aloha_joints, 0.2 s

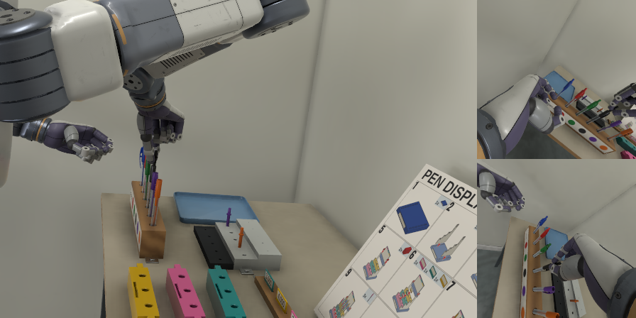R joints 110 11 -117 107 55 -53 87, 524 80 945, 11 1 -99, 88 47 10, 0, tips 16 39 124, 16 55 125, 7 44 68, -10 41 60, -22 40 54. L joints 23 73 -47 101 164 -18 -22, 537 262 900, 12 -93 -34, -99 -13 0, 7, tips 18 -31 106, 18 -63 108, 6 -44 74, -10 -41 66, -22 -39 60. Torso joints 659. Camera -258 -826 1245, 73 64 -23, 68 -73 13
[0.398, 1.268, -0.814, 1.771, 2.858, -0.314, -0.392, 0.07, 0.018, -0.031, 0.106, 0.018, -0.063, 0.108, 0.006, -0.044, 0.074, -0.010, -0.041, 0.066, -0.022, -0.039, 0.060, 1.924, 0.187, -2.038, 1.867, 0.958, -0.923, 1.514, 0.00, 0.016, 0.039, 0.124, 0.016, 0.055, 0.125, 0.007, 0.044, 0.068, -0.010, 0.041, 0.060, -0.022, 0.040, 0.054, 0.659]

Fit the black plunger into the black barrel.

[0.397, 1.268, -0.814, 1.772, 2.858, -0.313, -0.392, 0.08, 0.018, -0.031, 0.107, 0.018, -0.063, 0.108, 0.006, -0.044, 0.074, -0.010, -0.041, 0.066, -0.021, -0.039, 0.060, 1.925, 0.189, -2.038, 1.868, 0.957, -0.923, 1.514, 0.00, 0.016, 0.036, 0.124, 0.016, 0.058, 0.125, 0.007, 0.044, 0.068, -0.010, 0.041, 0.061, -0.022, 0.040, 0.056, 0.659]
